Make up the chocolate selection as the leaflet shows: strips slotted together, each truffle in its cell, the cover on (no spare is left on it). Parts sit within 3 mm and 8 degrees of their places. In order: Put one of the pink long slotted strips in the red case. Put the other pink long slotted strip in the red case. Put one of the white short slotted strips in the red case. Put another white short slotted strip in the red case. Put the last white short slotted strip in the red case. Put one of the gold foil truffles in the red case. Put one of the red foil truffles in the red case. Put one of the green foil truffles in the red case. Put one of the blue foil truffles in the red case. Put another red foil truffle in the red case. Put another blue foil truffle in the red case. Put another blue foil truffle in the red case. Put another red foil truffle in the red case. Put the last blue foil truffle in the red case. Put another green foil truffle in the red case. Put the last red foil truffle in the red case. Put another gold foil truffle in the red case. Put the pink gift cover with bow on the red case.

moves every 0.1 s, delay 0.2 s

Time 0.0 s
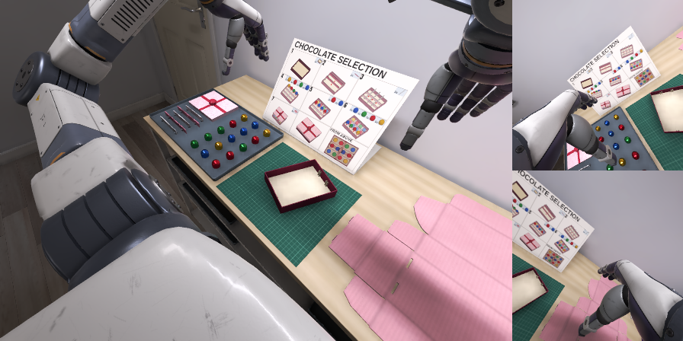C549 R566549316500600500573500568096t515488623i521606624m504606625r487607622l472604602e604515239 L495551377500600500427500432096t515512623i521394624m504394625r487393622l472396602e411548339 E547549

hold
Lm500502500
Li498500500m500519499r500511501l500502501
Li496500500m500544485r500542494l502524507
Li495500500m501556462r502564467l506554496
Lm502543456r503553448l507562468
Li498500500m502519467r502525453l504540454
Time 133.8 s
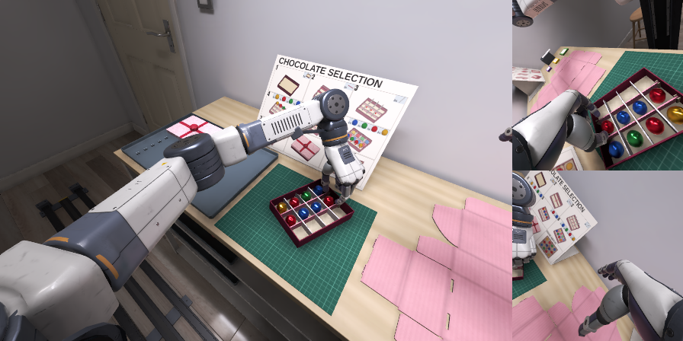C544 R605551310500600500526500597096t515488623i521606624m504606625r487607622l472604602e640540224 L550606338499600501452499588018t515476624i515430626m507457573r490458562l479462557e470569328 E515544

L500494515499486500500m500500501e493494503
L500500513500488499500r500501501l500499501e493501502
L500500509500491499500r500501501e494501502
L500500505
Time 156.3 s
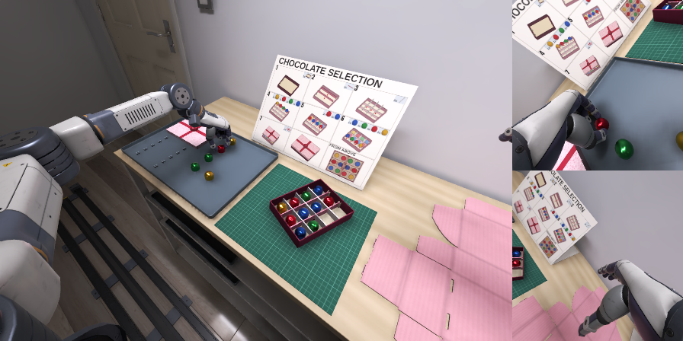C544 R606551310500600500526500597096t515488623i521606624m504606625r487607622l472604602e640540224 L469613396499600500412499453010t515470624i516435625m506456572r490460564l479461558e402561319 E515544

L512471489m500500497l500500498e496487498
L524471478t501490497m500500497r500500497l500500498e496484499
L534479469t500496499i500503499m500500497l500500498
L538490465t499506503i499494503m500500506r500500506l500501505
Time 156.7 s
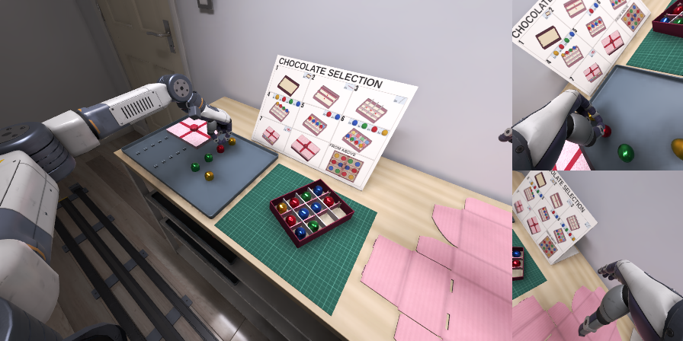C544 R606552310500600500526500597096t515488623i521606624m504606625r487607622l472604602e640540224 L473605393499600500412499453000t516459621i517447622m506456569r491460561l479460555e402559319 E515544

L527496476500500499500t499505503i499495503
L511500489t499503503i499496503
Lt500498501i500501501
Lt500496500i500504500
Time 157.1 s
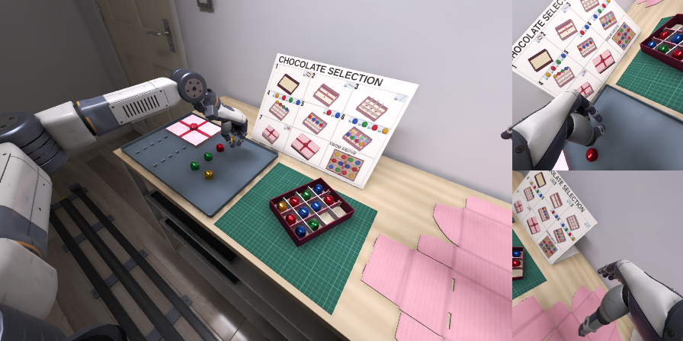C544 R605550310500600500526500597096t515488623i521606624m504606625r487607622l472604602e640540225 L484599382499600500412499452000t515463624i516442625m506457573r491460565l479461559e401554319 E515544

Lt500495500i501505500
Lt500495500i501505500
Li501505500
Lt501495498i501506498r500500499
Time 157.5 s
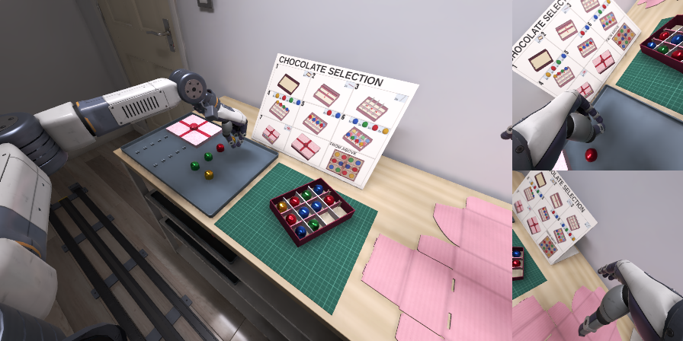C544 R605550310500600500526500597096t515488623i521606624m504606625r487607622l472604602e640539224 L484599382500600500412500452000t515460624i516445626m506456574r491460566l479461560e401554319 E515544

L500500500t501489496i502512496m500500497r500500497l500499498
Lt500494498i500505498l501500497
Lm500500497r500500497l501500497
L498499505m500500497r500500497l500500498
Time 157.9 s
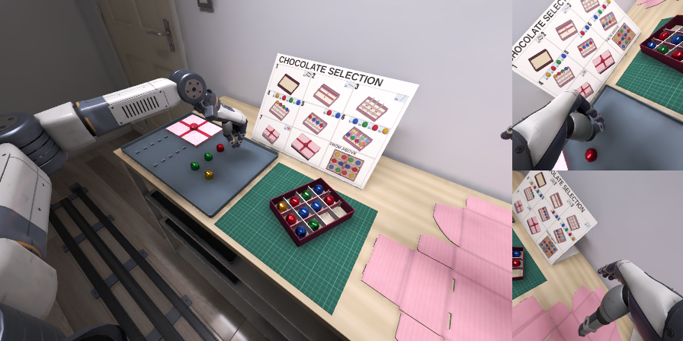C544 R606550310500600500526500597096t515488623i521606624m504606625r487607622l472604602e640539224 L484599382500600500412500452000t515458624i517448626m506456573r491460565l479461558e401554319 E515544

L495499514500499500500t501495498m500500497l500500499
L491499528500497500500t501498499i501502499m500500498l500499499
L488501540500496500500t501508500i500493500m500500502r499500502l500500501
L485502548500496500500t500517500i499485500m500500505r499499504l500500502
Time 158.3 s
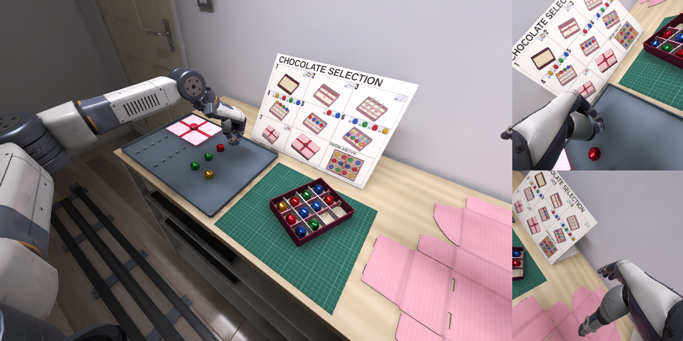C544 R606550310500600500526500597096t515488623i521606624m504606625r487607622l472604602e640540225 L483599386500600500412499452000t515458624i516447626m506456569r491460561l479461556e402555320 E515544

L484503551501496500500t500518500i498483500m500500505
L484502550501495500500m500500502r500500502l500500502
L485502547501495500500m500500501r500500502l500500502
L488502538501496500500
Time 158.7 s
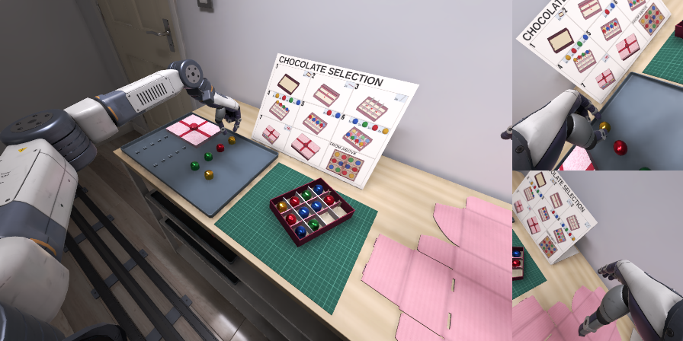C544 R605550310500600500526500597096t515488623i521606624m504606625r487607622l472604602e640539224 L477600405500600500415500447014t515474624i515433626m506456573r490459565l479461558e411556324 E515544

L491501528r500500501
L495500516
L498499507
Lt500499500
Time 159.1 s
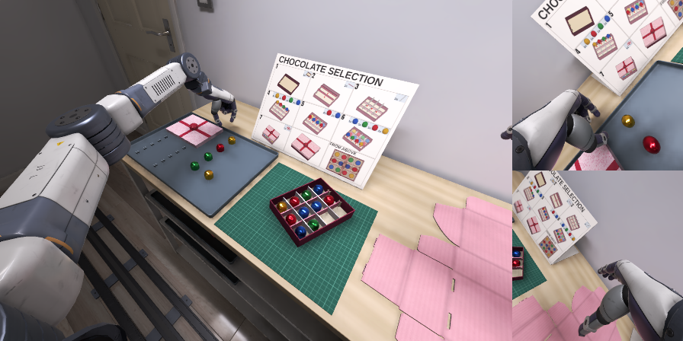C544 R605550310500600500526500597096t515488623i521606624m504606625r487607622l472604602e640539224 L472600418500600500418500443019t515477624i515429626m506456574r490460566l478461560e425556330 E515544

hold
L500500500500499500500
hold
hold
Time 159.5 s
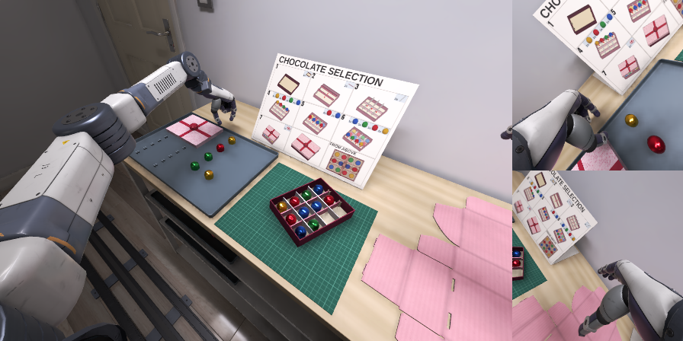C544 R605550310500600500526500597096t515488623i521606624m504606625r487607622l472604602e640539225 L472600419500600500418500443019t515477624i515429626m506456574r490460566l478461560e427556330 E515544

L499501492e486498497
L498502483
L495504470
L494505462499500501500
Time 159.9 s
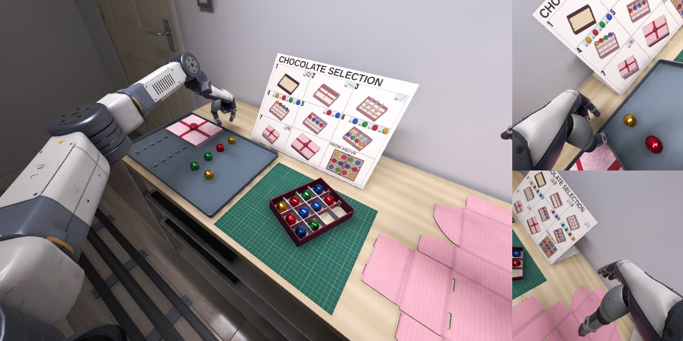C544 R605550310500600500526500597096t515488623i521606624m504606625r487607622l472604602e640539224 L472600417500600500418500442019t515476624i515429626m506456574r490460566l478461560e425556330 E515544

L494505460
L495504463
L496504472
L498503481e484498490
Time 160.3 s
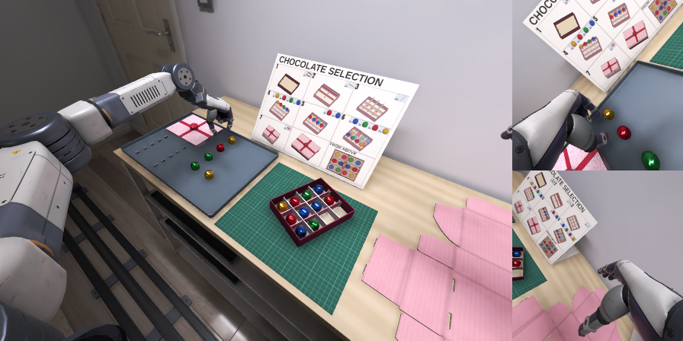C544 R606550310500600500526500597096t515488623i521606624m504606625r487607622l472604602e640540224 L470602403499600500418499442019t515476624i515429626m506456574r490460566l478461560e409557323 E515544

L499502491e493496496
L500500497
hold
hold
